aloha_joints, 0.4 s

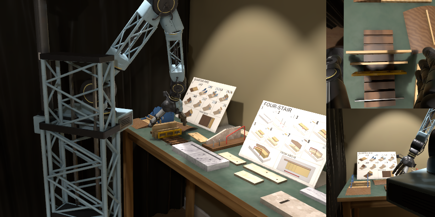R joints 82 32 43 140 26 17 -28, 453 -190 939, 34 34 -88, 75 -66 3, 152, tips 0 -101 171, 30 98 173, 0 98 174, -30 98 173. Torso joints 536. Camera -1328 -897 1505, 90 37 -25, 38 -92 1
[1.432, 0.554, 0.758, 2.438, 0.457, 0.300, -0.481, 1.00, 0.000, -0.101, 0.171, 0.030, 0.098, 0.173, 0.000, 0.098, 0.174, -0.030, 0.098, 0.173, 0.536]

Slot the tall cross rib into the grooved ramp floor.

[1.412, 0.573, 0.720, 2.421, 0.437, 0.326, -0.527, 1.00, 0.000, -0.100, 0.171, 0.030, 0.098, 0.173, 0.000, 0.098, 0.174, -0.030, 0.098, 0.173, 0.535]
